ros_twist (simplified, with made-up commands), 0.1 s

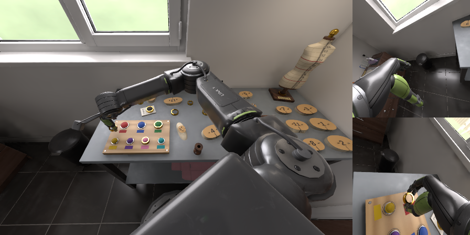R 530 15 70, 0 1 -100, 97 25 0, 29, tips 15 23 124, 24 68 126, 6 68 125, -10 42 56, -22 42 51. L 424 419 361, 0 0 -100, -100 0 0, 96, tips 15 12 123, 21 -106 124, 4 -106 125, -13 -107 122, -28 -104 102. Base. Head -35 49. Camera 86 -42 522, 53 -38 -76, -57 -82 0

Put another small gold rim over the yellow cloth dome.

right_twist: {linear: {x: -0.128, y: 0.049, z: -0.014}, angular: {x: 0.00, y: 0.04, z: 0.07}}
right_gripper: {position: 0.015}
right_thumb: {thumb_x: 0.000, thumb_y: 0.000, thumb_z: 0.000}
right_index: {index_x: 0.000, index_y: 0.000, index_z: 0.000}
right_middle: {middle_x: 0.000, middle_y: 0.000, middle_z: 0.000}
right_ring: {ring_x: 0.000, ring_y: 0.000, ring_z: 0.000}
right_little: {little_x: 0.000, little_y: 0.000, little_z: 0.000}
left_twist: {linear: {x: 0.000, y: 0.000, z: 0.000}, angular: {x: 0.00, y: 0.00, z: 0.00}}
left_gripper: {position: 0.096}
left_thumb: {thumb_x: 0.000, thumb_y: 0.000, thumb_z: 0.000}
left_index: {index_x: 0.000, index_y: 0.000, index_z: 0.000}
left_middle: {middle_x: 0.000, middle_y: 0.000, middle_z: 0.000}
left_ring: {ring_x: 0.000, ring_y: 0.000, ring_z: 0.000}
left_little: {little_x: 0.000, little_y: 0.000, little_z: 0.000}
cmd_vel: {linear: {x: 0.000, y: 0.000}, angular: {z: 0.00}}
head: {pan: 0.00, tilt: 0.00}
